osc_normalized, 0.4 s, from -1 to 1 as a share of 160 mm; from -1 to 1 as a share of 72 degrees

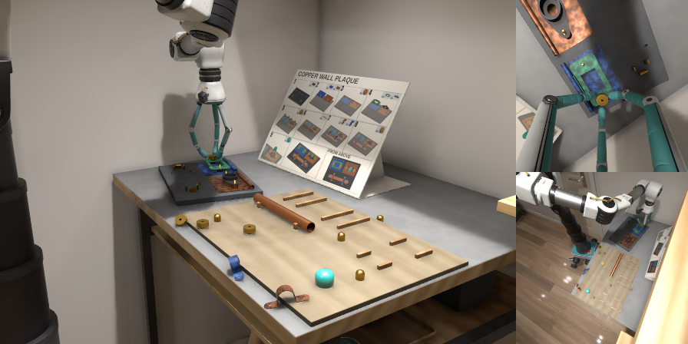R 618 90 49, 0 0 -100, -7 100 0, 30, tips 0 -22 200, 18 11 200, -19 10 199. Base. Camera -274 -927 406, 69 66 -29, 69 -73 -1

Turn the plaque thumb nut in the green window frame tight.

[-0.002, 0.000, -0.001, 0.002, 0.000, 0.710, 0.66, 0.000, 0.000, 0.000, 0.000, 0.000, 0.000, 0.000, 0.000, 0.000, 0.000, 0.000, 0.000]
